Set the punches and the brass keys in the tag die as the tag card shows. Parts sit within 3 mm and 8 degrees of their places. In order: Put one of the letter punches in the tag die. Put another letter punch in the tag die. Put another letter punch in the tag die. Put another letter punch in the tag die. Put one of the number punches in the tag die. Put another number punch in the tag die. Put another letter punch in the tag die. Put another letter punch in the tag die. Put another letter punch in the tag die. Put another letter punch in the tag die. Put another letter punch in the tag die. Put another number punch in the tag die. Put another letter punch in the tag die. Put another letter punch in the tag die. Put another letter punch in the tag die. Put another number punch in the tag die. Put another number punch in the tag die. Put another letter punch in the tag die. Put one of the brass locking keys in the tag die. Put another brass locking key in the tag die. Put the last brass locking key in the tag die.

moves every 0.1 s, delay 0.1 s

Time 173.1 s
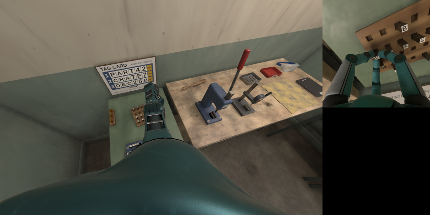C558 R499694372490599508411487543012t500486653i512507653m488507653e499611314

Rt500509495i487493493m512493493
R500500500i489493494m511494494
R500495500t500507496i490494494m509495495
R500489500t500506497i491495495
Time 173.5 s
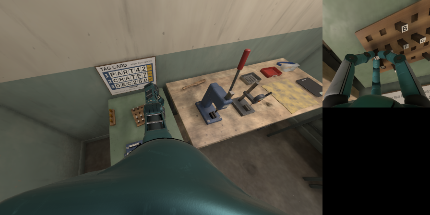C558 R499693371490599508411487543010t500487652i511507653m489507652e499611313

R500482500m508495496
R500476500500501500500i492495496m507496496
R500472499503505500500i493495496
R499472498506508501500
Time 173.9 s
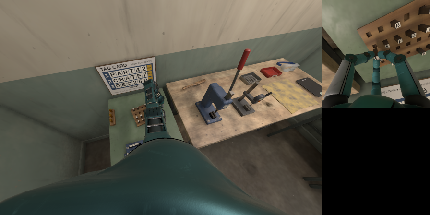C558 R499685372490599509412487545010t500486652i511507653m488507652e500615310

R498482495513509502500t500506498
R498493493520509503500
R498499490522510504500i493495496m506496497
R497499487522518508500t500506497i493495496m506496497
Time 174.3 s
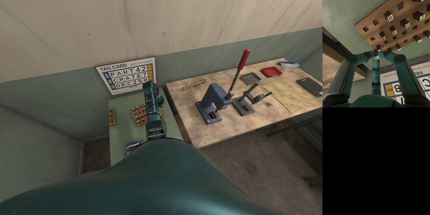C558 R498678370489594533419473552010t500486653i511507653m489507652e501627298

R495500484520527514500i493495496m506496497
R494501483516532519500i493495496m506496497
R494501483511534522500
R494501482507534523500
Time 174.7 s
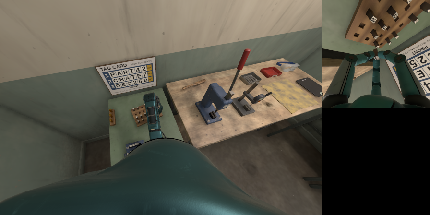C558 R496678363491577563461439569010t500486652i511507653m488507652e505640276

R494500482503534524500
R494500481499534525500i494495496m506496497
R493500481495533525500
R492499480492533524500i494495496m506495497
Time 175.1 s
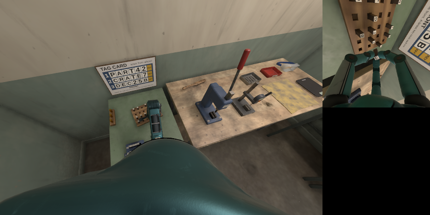C558 R493677355497575566523436574010t500486652i511507652m488507652e507643268

R492499478489533523500i494495496m506495497
R491499476485532522500i494495497m506495497
R490499473482532521500i494495497m506495497
R488499468479532517500i494495497m506495497
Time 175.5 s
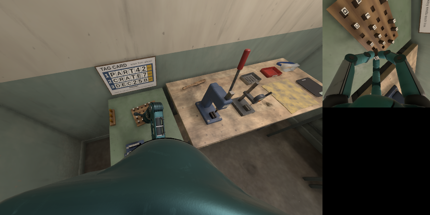C558 R489677345500585552568462562010t500486652i512507652m488507652e508644265

R486499463476531514500i494495496m505495497
R483499457474530508500i494494496m505495497
R482499453474530502500i494494496m505495497
R481499452478530498500i494495497m505495497
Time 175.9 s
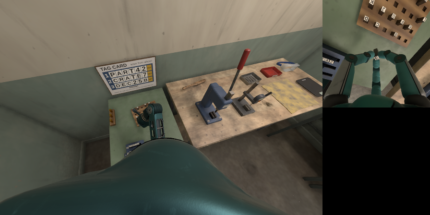C558 R482677324503599513597494525010t500486652i511507652m488507653e507645261

R481499453483529496500i494495497m505495497
R483499455490530498500i494495497m505495497
R485499458496531500500i494494497m505495497
R488500462499529501500i494494497m505495497
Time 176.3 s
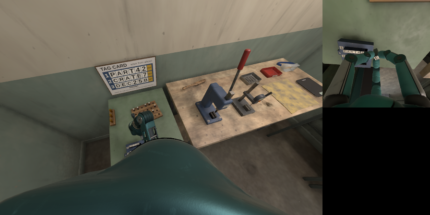C558 R475677304507600494598492481010t500486652i512507653m488507653e509646249

R489500466500525501500i494494496m505495497
R490502471500521500500i494494496m505495497
R491504476500518500500i494494496m505495497
R493507483500514501500i495494497m505495497
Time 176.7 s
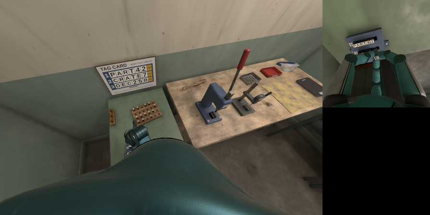C557 R470677292505600492588492453010t500486652i511507653m488507653e514646239

R495509488500509501500i495494497m505495497
R498509493500505501500i495494497m505495497
R499507496i494494496m505495497
R500504499i494494496m505495497
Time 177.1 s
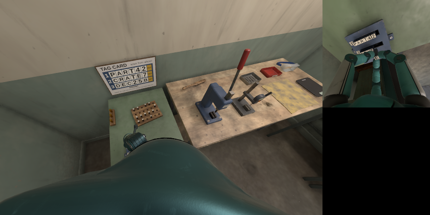C558 R469681287503600492581493442010t500486652i512507653m488507653e519645233

Ri494494496m505495497
R500500500i495494497m505495497
Ri495494497m505495497
R500500500499500500500i495494497m505495497
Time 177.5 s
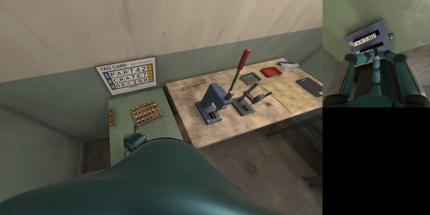C558 R469682287503600492582493443010t500486652i511507653m488507653e520645233

R501502502497501502500i495494497m505495497
R503505503494501503500t500507497i495494497m504495497
R502509502495500503500i495494496m504495497
R500512501i495494496m504495497
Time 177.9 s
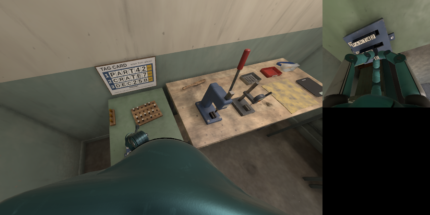C558 R469683288499599486581492442010t500486652i512507653m488507653e518646233

R500514499i495494497m505495498
R500513499i495494497m505495497
R500511500i495494497m505495497
R500509500i495494497m505495497
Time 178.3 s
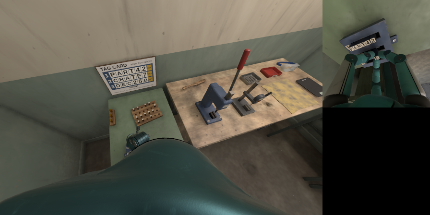C558 R469689288499599485582492443010t500486652i512507653m488507653e518645232

R498507500i495494497m504495497
R498505499i495494497m504495498
R498504499i495494497m504495498
R499504499i495494497m504495498
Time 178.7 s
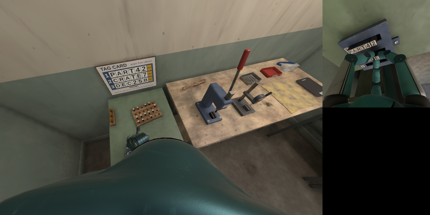C558 R469692288499599485581493442010t500486652i512507653m488507653e519645231

Ri495494497m505495497
R500501500i495494497m505495497
Ri495494497m505495497
Ri495494497m505495497
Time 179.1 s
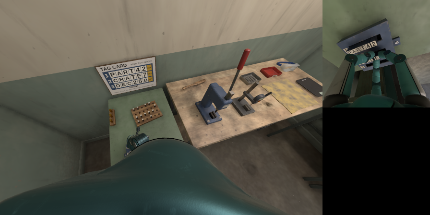C558 R468692288499599485581493443010t500486652i512507653m488507653e519645231

Rt500505498i496495498m504496498
Rt500502499i498498499m501498499
Rt500499500i501500500m499500500
Rt500499500i501501500m499501500
Rt500498500i502501500m498501500
Rt500498500i502501500m498501500
Rt500497500i503502500m497502500
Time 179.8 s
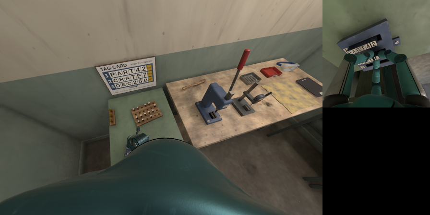C558 R468693288499599485581493442015t500484653i513508653m486508653e519645231

hold
hold
hold
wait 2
R500498500
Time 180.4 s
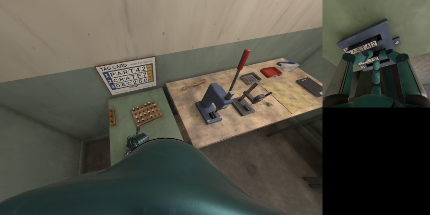C558 R468693288499599485581493442020t500481653i516509653m484509653e519645231

R500492500e500491501
R500484500e500483501
R500481500e500479501
R500483500e500481500
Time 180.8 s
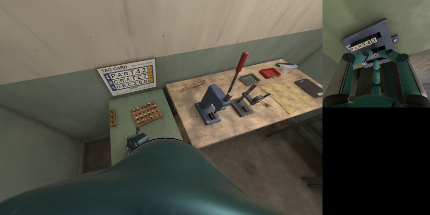C558 R468692288499599485581493442021t500481653i516509653m484509653e519646231

R500489500e500488500
hold
hold
hold
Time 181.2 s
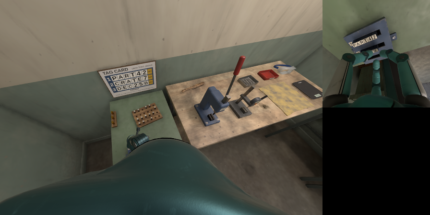C558 R468693288499599485581493442021t500481653i516509653m484509653e519645231

hold
R499497503
R498494506501500499500
R497494514
R495495522501499499500
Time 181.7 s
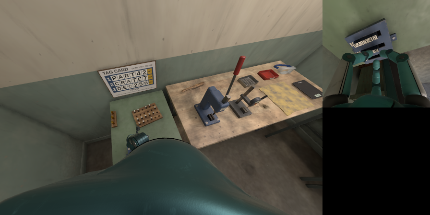C558 R468691290500599486581492442021t500481653i516509653m484509653e517646234

R493497530502499499500
R491499537503499498500
R489500544503500498500
R488500549504500498500
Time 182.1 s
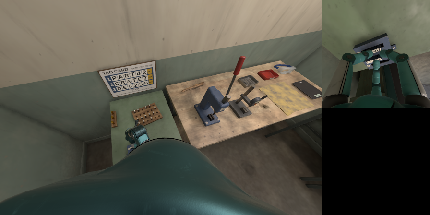C558 R465690301501599489582492443021t500481653i516509653m484509653e512647243

R488500551504499498500
R487500551504499498500
R487500551504499498500
R488500552505499498500
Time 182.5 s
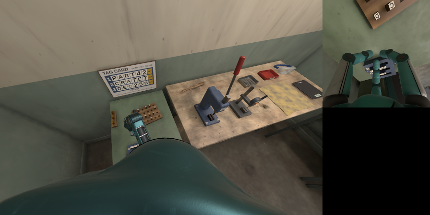C558 R459691326505600494582492444021t500481653i516509653m484509653e500644265

R489501550505499498500
R489501547504499498500
R489500543504499498500
R490499540
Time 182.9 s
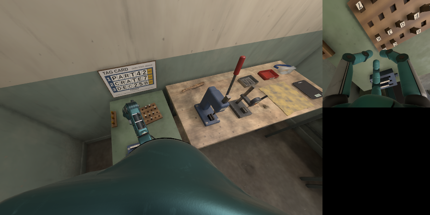C558 R455691345508600499583493444021t500481653i516509653m484509653e494638277

R492500535503500499500
R493501531503500499500
R493503526503499499500
R494505522503499500500
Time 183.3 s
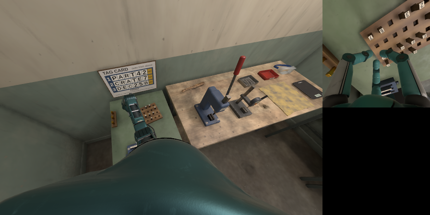C558 R451691361511599503583492445021t500481653i516509653m484509653e488629291

R496508516
R498509511501500500500
R499508505
R499506502501500500500
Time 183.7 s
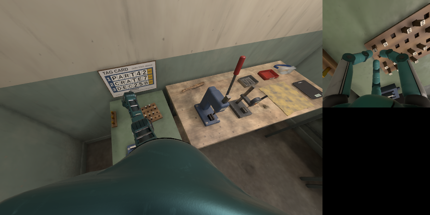C558 R449694369511599505583493445021t500481653i516509653m484509653e485623298

hold
hold
hold
hold
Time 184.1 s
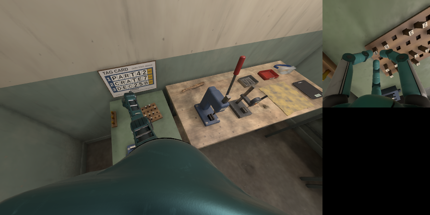C558 R449696370511599506583494445021t500481653i516509653m484509653e484622299

R500504500
R500508500
R500510500
R500511500
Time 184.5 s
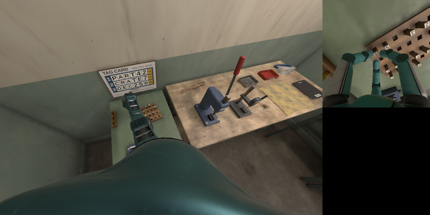C558 R449698370511599506583494445021t500481653i516509653m484509653e484621300

R500510500
R500507500t500504500i497498500m503498500
R500505500t500506500i495497500m505497500
R500503500
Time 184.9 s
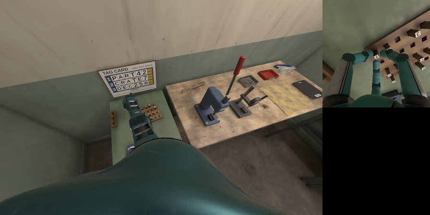C558 R449702370511599506583494445018t500483653i515509653m485509653e483618302

R501501500t500506499i494497499m506497499
Rt500502499i497498498m503498498
Rt500505497i493496496m507496496
Rt500508495i489494493m511494493
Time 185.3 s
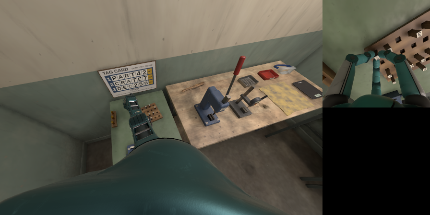C558 R449703370511599506583494445011t500487653i512507654m487507654e483618302

Rt500509495m512493493
R499495500t500508497i490494495m510494495
R499489500t500507497i492495495
R500482500t500506497i492495496m509495495
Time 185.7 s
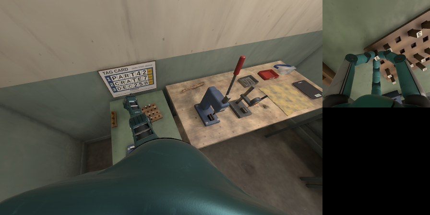C558 R449702370511599506583494445010t500487652i511507652m488507652e483619301

R500476498500498500500t500506497i492496496m509495495
R499471492500492500500
R498471483499483500500m508495496
R496481475499472500500i493496497
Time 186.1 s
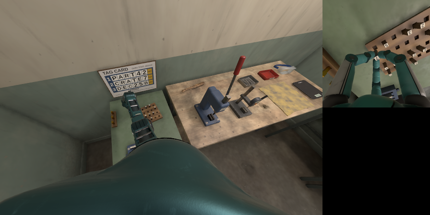C558 R448690367510599507588494452010t500487652i511507652m488507653e486626295

R494493470499463500500
R494499470499458500500
R495501474499457500500i493496496m508495496
R496501478499457500500
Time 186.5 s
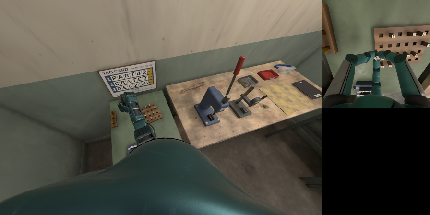C558 R446687355506599511600494506010t500487652i512507653m488507653e489630290

R496501482499457501500
R497501485498458500500m508495496
R498501487498458500500
R498500490499457500500
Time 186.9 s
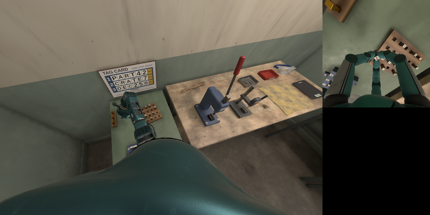C558 R445687348499599512581494558010t500487652i511507652m488507653e488629292

R498500492501459500500
R499500493510467503500
R500501493519475508500
R501501493523474507500
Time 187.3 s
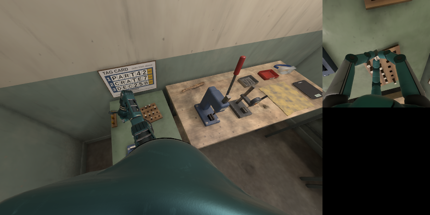C558 R444687345489598515535489593010t500487652i511507652m488507653e486627293

R501500494525470503500
R500500496523466499500
R500501497520464494500
R499501498517463490500
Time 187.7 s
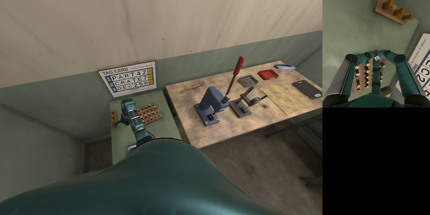C557 R443687343471587539494458590010t500487652i511507652m488507653e491637280

R499500498515463488500
R499500497512463486500
R500500496509463484500
R499499496506463482500
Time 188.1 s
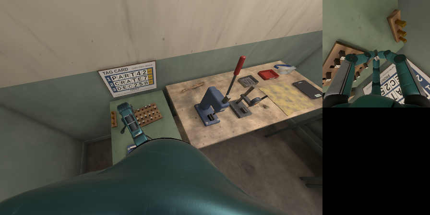C558 R443688342462584539442445560010t500487652i511507652m488507653e491638275

R498499496503463480500
R497499495499464480500
R496500493495466480500
R496500492491470480500i494496497m508494496
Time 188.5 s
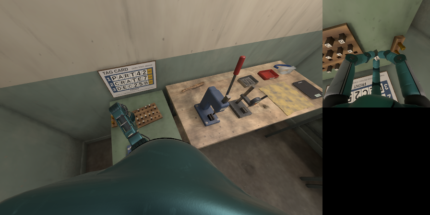C558 R443687339471594521405469508010t500487652i511507652m488507653e483635278

R496500491487475482500m508494496
R496502491486480485500m508494496
R497506491488485488500m508494496
R498513492493489493500t500505498m508494496
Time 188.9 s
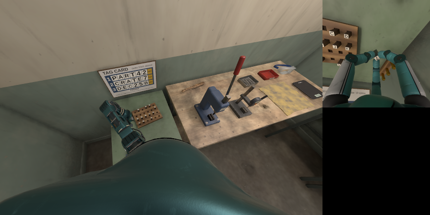C558 R442688335490600498403490479010t500487652i512507653m488507653e475628284

R499520494497491497500m508494496
R500521497500495500500m508494496
R500517499t500506497m507494495
R500513500m507494495
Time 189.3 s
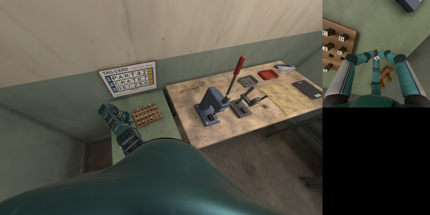C558 R441696332498600491406495467010t500487653i512507653m488507653e471625285

R500509500500500500500m507494495
R500505500m507494496
Rm507494496
R500500500m507494496
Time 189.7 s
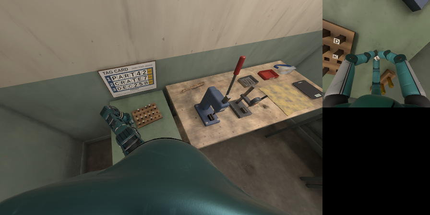C558 R441700332498600491406495467010t500487652i512507653m488507653e470624286

R500500500m507494496
Rm507494496
Rm507494496
R500502500500501500500m507494496
R501505500500502501500m507494496
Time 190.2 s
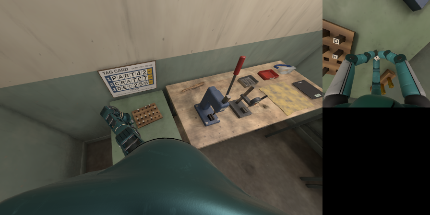C558 R441700332498600491406495467010t500487652i512507653m488507653e470624286

R501506500m507494496
R501506500m507494496
R500505500m507494496
R500504500m507494496
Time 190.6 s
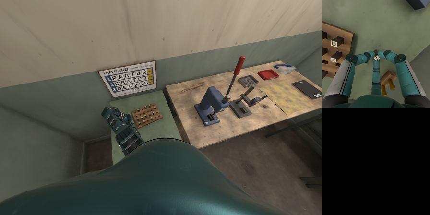C558 R442703332497600491405494468010t500487652i512507653m488507653e470624287

R500503500m507494496
R500502500m507494496
R500501500m507494496
Ri494496497m507494496
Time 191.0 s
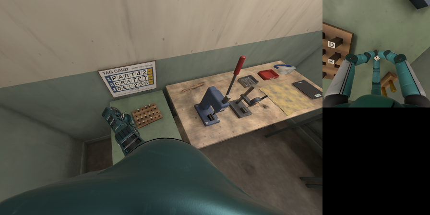C558 R442704332497600491405494468010t500487652i512507653m488507653e469623287

Rm507494496
Rm507494496
Rt500505498i495497497m507494496
Rt500502499i498498499m503497498
Rt500499500i501500500m499500500
Rt500499500
Rt500498500i502501500m499501500
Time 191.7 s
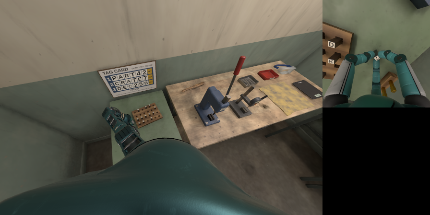C558 R441704332497600491405494468014t500485653i513507653m486508653e469623287

Rt500498500i502501500m498501500
Rt500497500i503502500m497502500
hold
Rt500498500m499501500
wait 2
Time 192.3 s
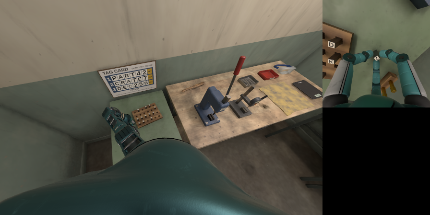C558 R442704332497600491405494468020t500482653i516509653m484509653e469623287

R500497500
R500492500
R500485500500501500500
R500478500500503500500
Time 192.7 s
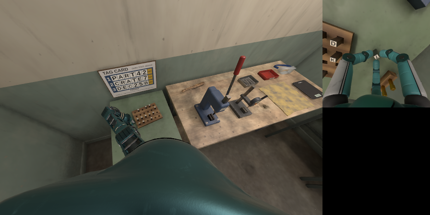C558 R442701332497600491405494469020t500482653i516509653m484509653e471624286

R501477500502509502500
R501481499504516505500
R501488499509520511500
R502494498514522517500
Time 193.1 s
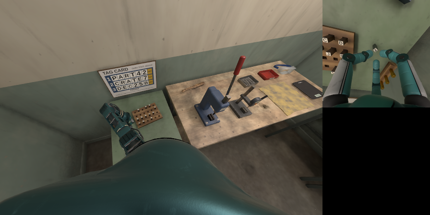C558 R441693332487599500401487489020t500482653i516509653m484509653e476630282

R503497497515525520500
R503497497511530521500
R501498498505535520500
R500499500500537520500
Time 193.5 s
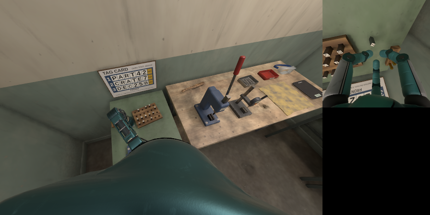C557 R441691332466591525410461521020t500482653i516509653m484509653e486638273

R500500500496537518500
R500500500492537516500
R500499500489537514500
R500499500487538512500
